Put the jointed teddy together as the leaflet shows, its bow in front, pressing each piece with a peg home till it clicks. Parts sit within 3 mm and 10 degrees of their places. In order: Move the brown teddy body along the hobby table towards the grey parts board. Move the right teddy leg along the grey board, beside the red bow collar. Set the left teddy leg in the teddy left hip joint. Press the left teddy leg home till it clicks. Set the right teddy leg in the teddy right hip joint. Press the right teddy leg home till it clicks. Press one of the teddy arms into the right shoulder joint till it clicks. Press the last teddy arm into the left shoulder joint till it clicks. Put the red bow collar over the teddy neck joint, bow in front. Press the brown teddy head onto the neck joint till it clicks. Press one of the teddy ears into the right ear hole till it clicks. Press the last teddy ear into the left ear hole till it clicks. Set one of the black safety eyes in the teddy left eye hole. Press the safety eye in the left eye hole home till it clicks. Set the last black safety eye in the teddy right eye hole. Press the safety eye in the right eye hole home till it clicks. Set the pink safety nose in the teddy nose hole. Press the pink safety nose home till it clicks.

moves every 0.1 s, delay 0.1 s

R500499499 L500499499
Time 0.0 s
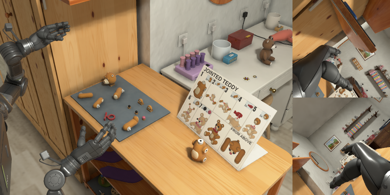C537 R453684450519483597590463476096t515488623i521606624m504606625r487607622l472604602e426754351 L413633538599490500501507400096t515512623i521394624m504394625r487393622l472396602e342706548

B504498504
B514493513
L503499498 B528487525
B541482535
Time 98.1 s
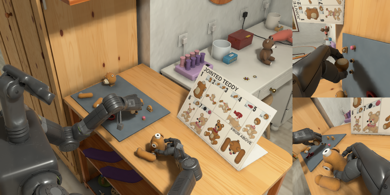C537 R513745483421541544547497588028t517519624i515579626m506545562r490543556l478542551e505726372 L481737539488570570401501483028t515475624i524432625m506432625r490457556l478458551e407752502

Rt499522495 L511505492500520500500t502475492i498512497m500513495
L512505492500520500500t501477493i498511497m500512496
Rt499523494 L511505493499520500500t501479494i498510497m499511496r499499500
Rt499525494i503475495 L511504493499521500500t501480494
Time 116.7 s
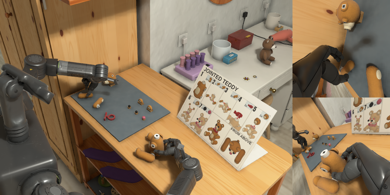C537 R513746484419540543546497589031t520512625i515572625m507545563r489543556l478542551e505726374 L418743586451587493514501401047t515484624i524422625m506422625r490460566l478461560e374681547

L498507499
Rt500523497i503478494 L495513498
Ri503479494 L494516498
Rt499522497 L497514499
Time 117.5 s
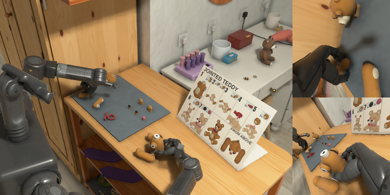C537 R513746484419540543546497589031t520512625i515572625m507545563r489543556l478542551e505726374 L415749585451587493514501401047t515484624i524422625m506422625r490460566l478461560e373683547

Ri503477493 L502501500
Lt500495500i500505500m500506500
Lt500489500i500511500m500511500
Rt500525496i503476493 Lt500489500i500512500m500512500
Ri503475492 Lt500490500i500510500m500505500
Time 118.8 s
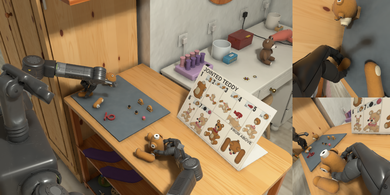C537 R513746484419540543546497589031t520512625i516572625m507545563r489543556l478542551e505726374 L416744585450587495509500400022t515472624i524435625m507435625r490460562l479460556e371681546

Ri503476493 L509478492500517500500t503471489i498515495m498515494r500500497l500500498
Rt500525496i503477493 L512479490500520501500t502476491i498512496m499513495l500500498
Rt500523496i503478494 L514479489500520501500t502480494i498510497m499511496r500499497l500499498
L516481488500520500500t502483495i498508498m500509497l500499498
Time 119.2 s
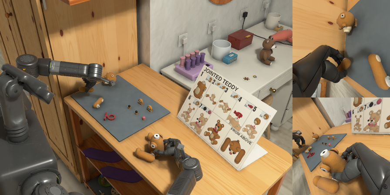C537 R513746484419540543546497589031t521512625i514572625m507545563r489543556l478542551e504726374 L420735582450586509483500401022t515472624i524435625m506435625r490460559l479460553e365680546

Ri503479494 L517482486499520500500t501485496i499508498m500508497r500499498l500499498
Rt500522497 L518483485500521500500t501486496i499507498r499499498
Ri504480495 L518484485500521500500t501485496l500499499
L518486485500520500500t502481494i499509497m500509496r499499499
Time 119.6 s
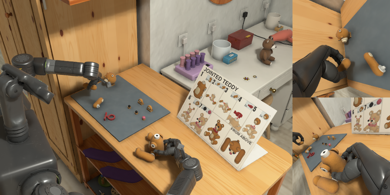C537 R513746484419540543546496589031t521512625i514572625m507545563r489543556l478542551e504726374 L426727577455587522456500410023t515473624i523435625m506435625r490458556l478459551e362679545

L519487485500520500500t502477493i499511497m500511496r500498499e481498496
Ri503477493 L520487485500520500500t502475491i499512496m499512495
Rt500524496i503474491 L520488484499520500500t502474491m499513495
L520489484499520500500
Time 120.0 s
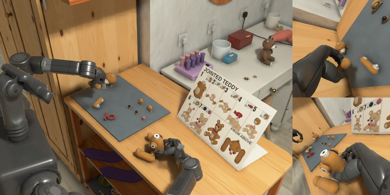C537 R513746484419540543546497589031t521512625i516572625m507545563r489543556l478542551e504726374 L434722571463586534433500426022t515472624i524435625m506435625r490457556l478458551e361677545

Rt500526496i502475492 L521490484500520500500
Rt501527495i503474491 L521491484500521500500t502476492m499512495
Rt500528495 L521492484500521500500t502477493i498510497
Ri504476492 L521493484500520500500t502479493m500511496
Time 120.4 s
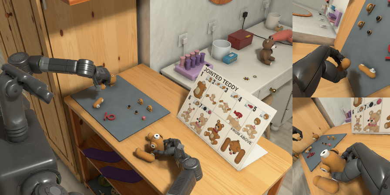C537 R513746484419540543546497589031t521512625i515571625m507545563r489543556l478542551e504726374 L442718565474586543415500448022t515473624i524435625m506436625r490457556l478458551e360676544

Rt500527495 L522494484500520500500t502480494i499509497m500510496
L522495484499520500500
L522496484499521500500
L522497484500520500500i499509498
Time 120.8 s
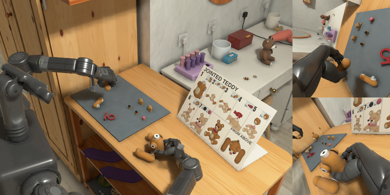C537 R513746484419540543546497589031t521512625i515571625m507545563r489543556l478542551e504726374 L450715559487587548403500474023t515473624i524435625m506435625r490457556l478458551e361676545

L522497484500520500500
Re502498498 L522498484500520500500e488500497
L523499484499521500500
L523500484499521500500
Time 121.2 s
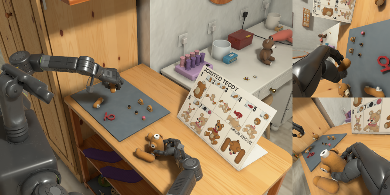C537 R513746484419540543546497589031t521512625i515571625m507545563r489543556l478542551e505726374 L459714553501586550400500502023t515473624i524435625m506435625r490457556l478458551e363674545

L523501485500520500500t501481494m500509496
L522501485500520499500
L522502485500521500500
L522503485499521500500
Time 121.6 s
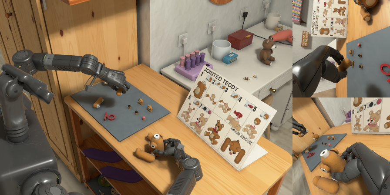C537 R513746484419540543546497589031t521512625i515571625m507545563r489543556l478542551e505726374 L468714546515586548405500530023t515473624i524435625m507435625r490457556l478458551e367674545

L523504485500521500500t502479494i499510497m499511496
L523505485500520500500
L523506484500520500500e502501501
L522506485499520500500e503499500
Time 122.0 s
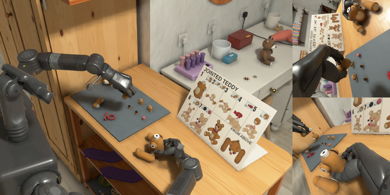C537 R513746484419540543546497589031t521512625i515571625m507545563r489543556l478542551e505726374 L477715540528587542417500556023t515473624i524435625m507435625r490457556l478458551e373674546

L522507485500521500500t502481494i498509497m499510496e503504501
Ri503475492 L522507486500521500500e506506501
L522509486500520500500
L522508486500520500500
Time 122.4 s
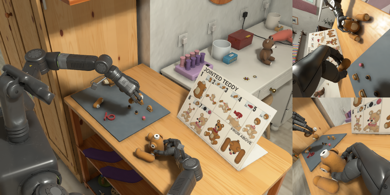C537 R513746484419540543546497589031t521512625i514571625m507545563r489543556l478542551e505726374 L486717534538587532436500577023t515473624i523435625m506435625r490457556l478458551e382674546

L521510485500521500500t502480493i499510497
Rt500526495i504477493 L521510485500521500500
L521511486500521500500
L521512486500520500500t502477493i499511497m500512496
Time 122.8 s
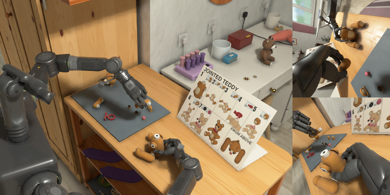C537 R513746484419540543546497589031t521512625i515571625m507545563r489543556l478542551e505726374 L494721528546587520461500592022t515472624i524435625m506435625r490457556l478458551e393678545

L520512486500520500500t503476492i498512496m500512495
L520513485500520500500t503475492m499513495e519509496
L520513485500520500500t502477492m499512495e520508494
Rt499525496 L520514485500520500500t502478493i499511497e522509493
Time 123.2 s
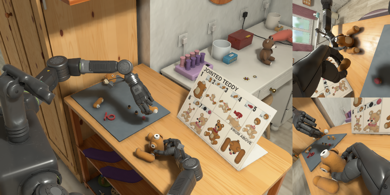C537 R513746484419540543546497589031t521512625i515571625m507545563r489543556l478542551e505726373 L502726521549587506488500599022t515472624i523435625m506436625r490457556l478458551e406682542

L519514485500521500500i499510497m500511496
L518516485500520500500t502479494m499510496
L517514484500520500500t502480494m499510496
L515515483500520500500t502481494i499509497
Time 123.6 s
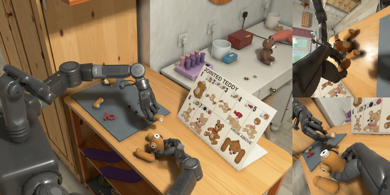C537 R513746484419540543546497589031t520512625i515571625m507545563r489543556l478542551e505726373 L508731514549587491516501599023t515473624i523435625m506435625r490457556l478458551e420687536

L512514482500519500500
L508512482501518500500m500509496
L504509482501515500500t502479493i499510497m500510496
L500506483501511500500t502477493i499511497m500511496e498498502
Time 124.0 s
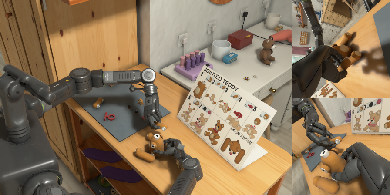C537 R513746484419540543546497589031t520512625i515571625m507545563r489543556l478542551e505726373 L511735506546586480540500592023t515473624i524435625m506435625r490457556l478458551e430690528

L499504487500507500500t502476492m499512495
hold
Lt502478493
Lm500511496
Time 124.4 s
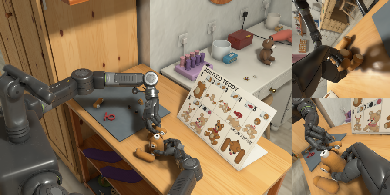C537 R513746484419540543546497589031t520512625i515571625m507545563r489543556l478542551e505726373 L510736503545586477546500589022t515472624i524435625m506435625r490457556l478458551e431689528

Lt501479494i498510497m500510496
Lt501480494
hold
Li499509497
L503502501
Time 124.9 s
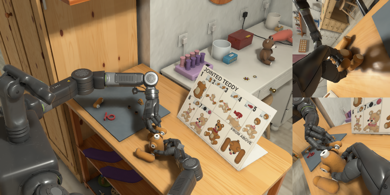C537 R513746484419540543546497589031t520512625i515571625m507545563r489543556l478542551e505726373 L510736503545586477546500589023t515473624i523435625m506435625r490457556l478458551e431689528

hold
hold
hold
L501502498500502501500
L500502496499503501500
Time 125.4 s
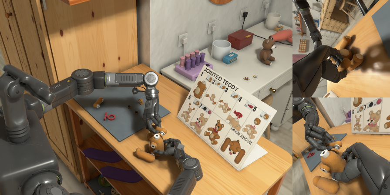C537 R513746484419540543546497589031t520512625i515571625m507545563r489543556l478542551e505726373 L510736503544587477547500589023t515473624i523435625m506435625r490457556l478458551e431689527

L500502496499503501500
L500502497
L500502497
L500502497
